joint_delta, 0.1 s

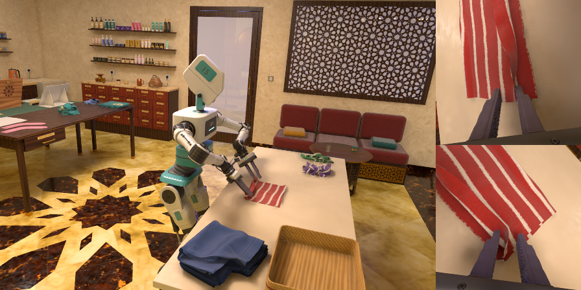R joints 87 51 -122 133 -163 62 -115, 456 -152 33, 66 18 -73, 57 -75 33, 30. L joints 61 48 -94 131 17 -68 1, 454 97 33, 65 -25 -72, -75 -1 -67, 26. Torso joints 345. Base. Camera 805 -1822 857, -30 90 -30, 94 33 5

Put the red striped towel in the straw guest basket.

R502497503500514503502500 L503494503502517486500500 B500500500
